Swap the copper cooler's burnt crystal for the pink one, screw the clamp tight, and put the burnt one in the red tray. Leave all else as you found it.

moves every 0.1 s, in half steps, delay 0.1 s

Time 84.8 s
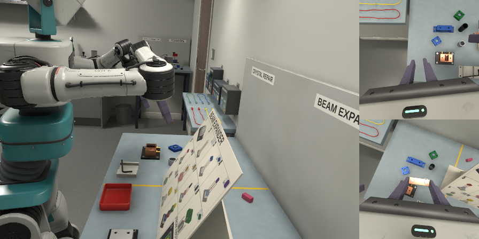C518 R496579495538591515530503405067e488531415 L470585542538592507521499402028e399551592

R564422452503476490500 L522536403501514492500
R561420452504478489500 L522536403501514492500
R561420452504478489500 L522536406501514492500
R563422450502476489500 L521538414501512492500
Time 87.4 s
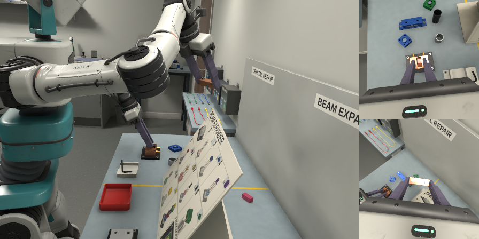C518 R527542472543583536564500423067e484521383 L478615509547588502505500400016e418570576

L500498500
L500494500
L500488500500500500505
L499472498
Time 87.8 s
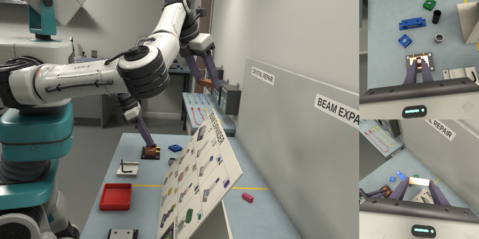C518 R527542472543583536564500423067e484521383 L478615509547588502505500400015e418570575

L499456498
L500454500
L500462500
L500478500
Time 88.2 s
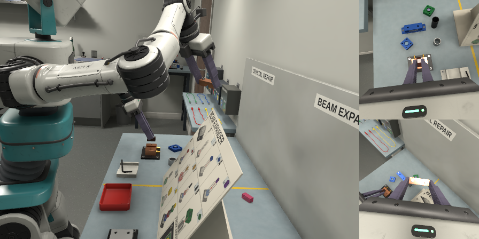C518 R527542472543583536564500423067e484521383 L478606509547588502505500400015e421567575

hold
L500498500
hold
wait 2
L494500475502514503500
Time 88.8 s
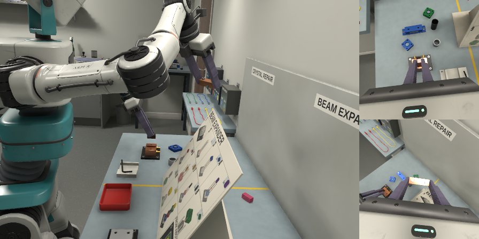C518 R527542472543583536564500423067e484521383 L478604509547588502505500400015e422566575

L487498442503532508500
L483496410504548512500
L476496388505560514500
L473494378503566510500
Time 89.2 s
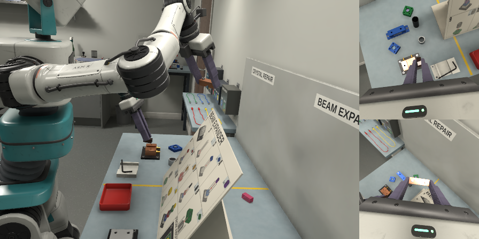C518 R527542472543583536564500423067e484521383 L475604494540591493477502403015e428565570

L471494374500568510500
L472494376498570507500
L472492376495570504500
L472492376493568500500
